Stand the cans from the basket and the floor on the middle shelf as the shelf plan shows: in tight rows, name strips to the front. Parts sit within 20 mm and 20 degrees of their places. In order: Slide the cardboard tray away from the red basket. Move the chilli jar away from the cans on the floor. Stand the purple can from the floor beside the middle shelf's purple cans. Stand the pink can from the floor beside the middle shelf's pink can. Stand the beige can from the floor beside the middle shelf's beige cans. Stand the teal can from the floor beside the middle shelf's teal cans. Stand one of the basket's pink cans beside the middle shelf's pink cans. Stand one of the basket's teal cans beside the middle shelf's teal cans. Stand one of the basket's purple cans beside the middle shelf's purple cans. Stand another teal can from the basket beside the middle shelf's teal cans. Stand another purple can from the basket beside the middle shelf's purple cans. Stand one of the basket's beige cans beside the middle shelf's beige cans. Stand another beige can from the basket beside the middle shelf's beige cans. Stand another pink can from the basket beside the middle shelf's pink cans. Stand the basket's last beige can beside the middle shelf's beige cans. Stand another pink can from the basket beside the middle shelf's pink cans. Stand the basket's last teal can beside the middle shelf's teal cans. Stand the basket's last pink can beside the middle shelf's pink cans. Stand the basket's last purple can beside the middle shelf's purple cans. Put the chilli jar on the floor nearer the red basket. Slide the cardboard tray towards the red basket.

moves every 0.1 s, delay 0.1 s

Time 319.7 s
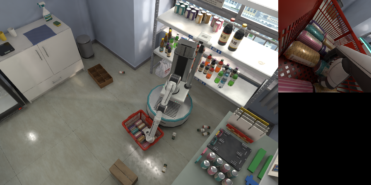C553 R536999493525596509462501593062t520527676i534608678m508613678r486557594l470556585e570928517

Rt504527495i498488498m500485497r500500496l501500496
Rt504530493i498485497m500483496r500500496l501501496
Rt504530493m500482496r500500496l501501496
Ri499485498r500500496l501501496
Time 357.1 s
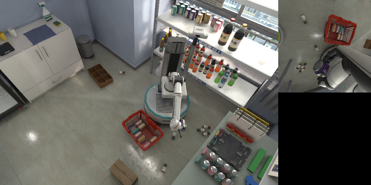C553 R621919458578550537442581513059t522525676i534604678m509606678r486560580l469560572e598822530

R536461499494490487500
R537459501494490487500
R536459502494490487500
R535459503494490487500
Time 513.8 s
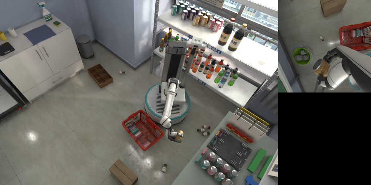C553 R605907422589544486455589496059t521526676i534605678m509607678r486561579l469560572e590840537

R527453494488491492500
R526453496488491493500
R526452497488490493500
R526452500488490493500
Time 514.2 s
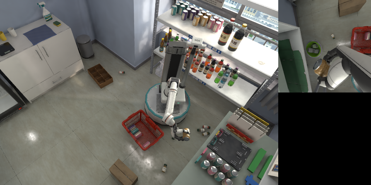C553 R617886420594533493467591473059t521526676i534606678m509607678r486561579l469560572e592839538

R525453502488491493500
R525451504487491492500
R525451506487491493500
R524453508488490494500
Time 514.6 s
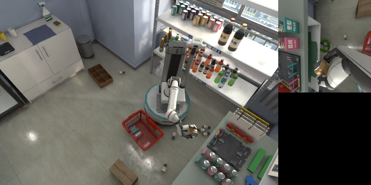C553 R629865421597523502481586453059t521526676i534605678m509607678r486561579l469560572e594837540

R524451510487490493500t504531493i498484497m499483495
R522452512487491493500
R522450515487490493500
R521453517487490494500
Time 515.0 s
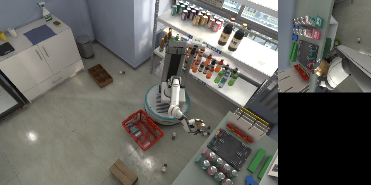C553 R640843426598516514497576435059t521526676i534606678m509606678r486561579l469560572e596836542

R521454518487490494500
R520453521486490493500
R518453523486491493500
R517454525486491494500
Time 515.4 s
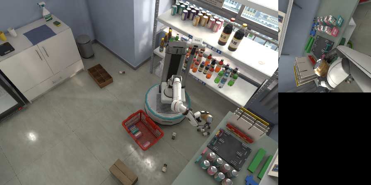C553 R649823435596512526514560421059t521526676i534606678m509606678r486561579l469560572e597834544

R517456526487490494500
R516457527487490494500
R515457529486491494500
R513458531486491494500
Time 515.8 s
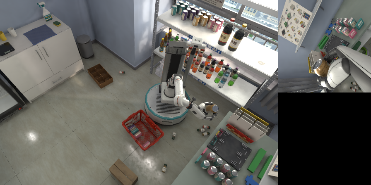C553 R656804447592512538530541414059t521526676i534605678m509606678r486561579l469560572e599833546

R512460532487491494500
R511461533487491494500
R510461536486491494500
R509464536487491494500
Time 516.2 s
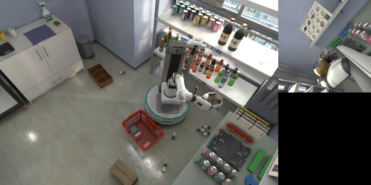C553 R662787462587514547545519413059t521526676i534605678m509606678r486561579l469560572e600831548

R507467534488491495500
R505475527491493496500
R503484519494496497500
R501491510497498498500
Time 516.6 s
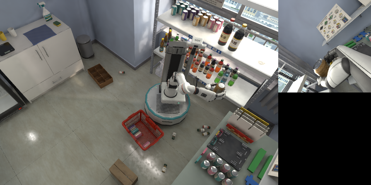C553 R665776475582518554555502416059t522526676i533605678m509606678r486561579l469560572e601831550

R499496504
hold
hold
hold
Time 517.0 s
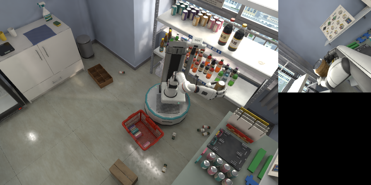C553 R665775477582518555556500417059t522526676i533605678m509606678r486561579l469560572e601831550

hold
R499498502
hold
hold
R499499502
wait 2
B498499502
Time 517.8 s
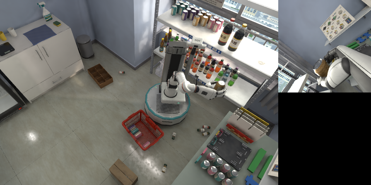C553 R665774477582518555556500417059t522526676i533605678m509606678r486561579l469560572e601830551

B494497508
R499498502 B487494517
B480490527
B473486536
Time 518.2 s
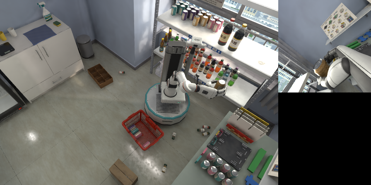C553 R668775483579518558559500419059t522526676i533605678m509606678r486561579l469560572e602830556

B466483544
B461480551
B456477559
B452474566
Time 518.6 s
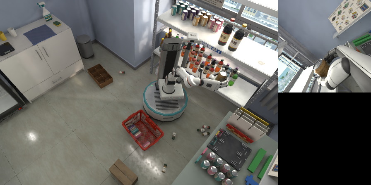C553 R678774509570518569570500428059t522526676i533605678m509606678r486561579l469560572e602830573

B449472570
B446470574
B443468578
B442468578
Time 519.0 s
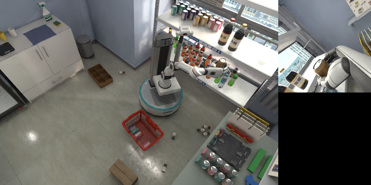C553 R686774551553518583584500446059t522526676i533605678m509606678r486561579l469560572e597830596

B441467580
B442467580
B442467580
B445469576
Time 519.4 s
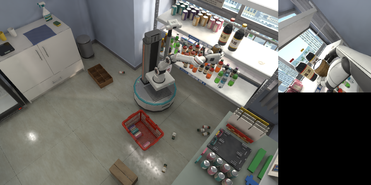C553 R683774598532518593595500468059t522526676i533605678m509606678r486561579l469560572e586831621

B448471572
B450473568
B453475563
B458477557
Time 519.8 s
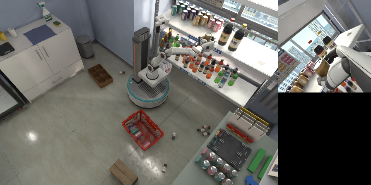C553 R671774638511518598599500489059t522526676i533605678m509606678r486561579l469560572e572830639

B464481549
B469485542
B475488533
B482491524
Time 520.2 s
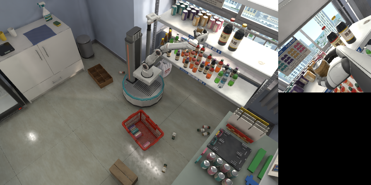C553 R659774663497518598600500503059t522526676i533605678m509606678r486561579l469560572e561830649

B489494515
B495498506
Rt503531493
hold
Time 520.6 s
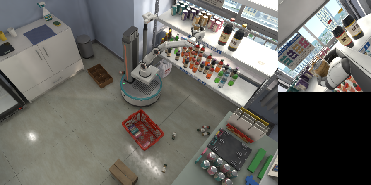C553 R655774669493518598600500507059t522526676i533605678m509606678r486561579l469560572e559830651

hold
hold
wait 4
R497499501
hold
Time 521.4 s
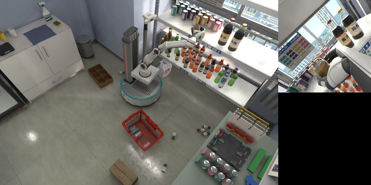C553 R655774669493518598600500507059t522526676i533605678m509606678r486561579l469560572e559830651

hold
R498498500
R497498501
hold
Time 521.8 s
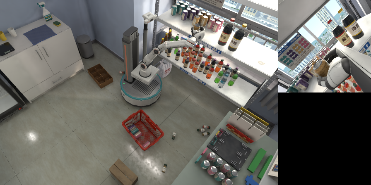C553 R654774669493518598600500507059t522526676i533605678m509606678r486561579l469560572e558830651

R497498501500499500500
hold
hold
R498499500
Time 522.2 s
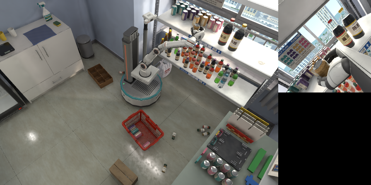C553 R654774669493518598600500508059t522526676i533605678m509606678r486561579l469560572e559830651

R497499501
hold
hold
hold
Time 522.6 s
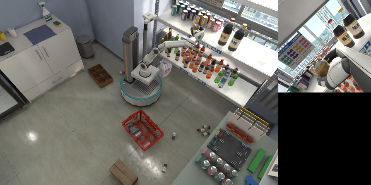C553 R654774670492518598600500508059t522526676i533605678m509606678r486561579l469560572e558830651

hold
R497499501
hold
R498498501
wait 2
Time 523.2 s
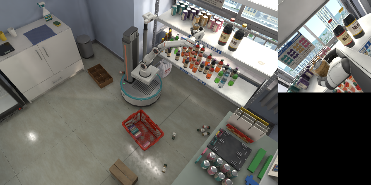C553 R653774670493518598600500508059t522526676i533605678m509606678r486561579l469560572e558829652

R498499501
hold
R499498502t502531493
R502499504
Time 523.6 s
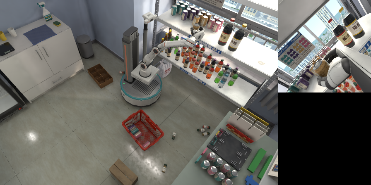C553 R653775670493517598600500508059t521526676i533605678m509606678r486561579l469560572e557829652

R513501515
R525502526
R530504532
R530507532
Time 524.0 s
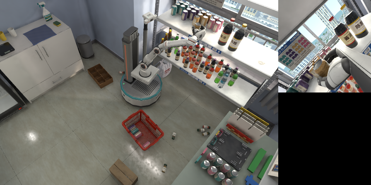C553 R661776678492518598600500508059t521526676i533605678m509606678r486561579l469560572e563831653

R528509530
R526511528
R520509522
R514506515
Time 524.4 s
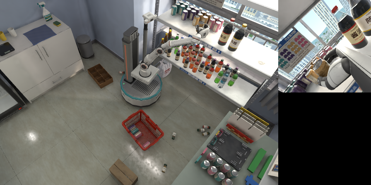C553 R674781691491518598600500509059t520526676i533605678m509606678r486561579l469560572e568833657

R506502507
R501499501
hold
hold
